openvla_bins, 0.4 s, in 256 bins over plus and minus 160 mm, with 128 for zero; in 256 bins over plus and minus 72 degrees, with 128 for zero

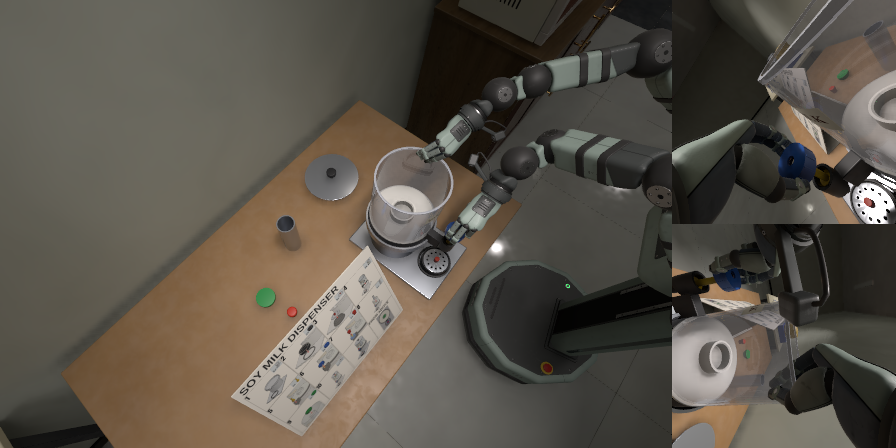R 220 -159 839, -55 30 78, -50 64 -59, 0, tips 11 30 104, 17 39 104, 1 42 104, -12 47 102. L 290 18 827, -12 55 83, 65 -59 48, 40, tips 12 -10 104, 20 -63 106, 5 -62 105, -8 -36 47. Base. Camera 1030, -3 -41 -91

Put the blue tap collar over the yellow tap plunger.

128 128 128 128 128 128 0 128 128 128 128 128 128 128 128 128 128 128 128 128 130 133 129 128 128 80 128 128 128 128 128 128 128 128 128 128 128 128 128 128 128
